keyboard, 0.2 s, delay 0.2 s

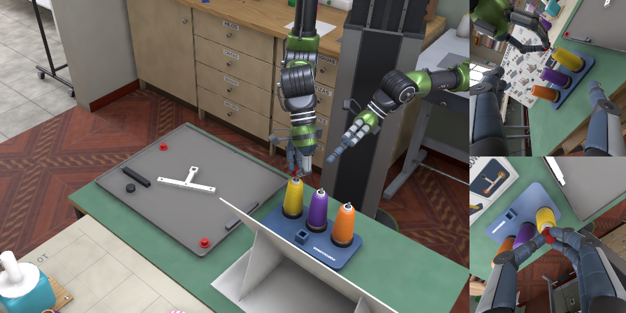R 161 791 914, -2 100 8, -28 -8 96, 6, tips 0 -11 144, 12 11 146, -12 11 146. L 283 789 993, -68 28 -67, -13 86 50, 126, tips 0 75 145, 12 -74 147, -12 -74 147. Base. Camera 1787, 0 63 77, 100 0 0

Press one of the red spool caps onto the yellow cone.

R> f8 w1 x6
